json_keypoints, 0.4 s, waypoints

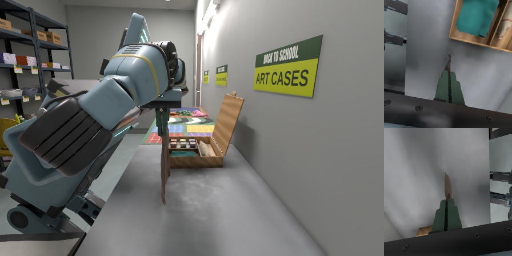R 393 -230 251, 0 7 -100, -100 -9 0, 2. L 368 -5 248, 0 -2 -100, 100 10 0, 2. Base. Camera 495 -791 398, -3 97 -23, 100 3 2
{"right": {"points": [392.9, -237.6, 370.5, 403.6, -228.7, 250.8, 381.4, -230.7, 250.7]}, "left": {"points": [367.6, -2.6, 367.9, 379.2, -3.9, 248.0, 357.0, -6.1, 247.9]}, "base": [0.0, 0.0, 0.000]}

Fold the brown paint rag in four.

{"right": {"points": [392.6, -237.5, 370.4, 402.2, -228.7, 250.7, 382.3, -230.6, 250.6]}, "left": {"points": [367.3, -2.7, 367.6, 377.8, -4.0, 247.6, 357.9, -6.0, 247.6]}, "base": [-0.1, -0.1, 0.000]}
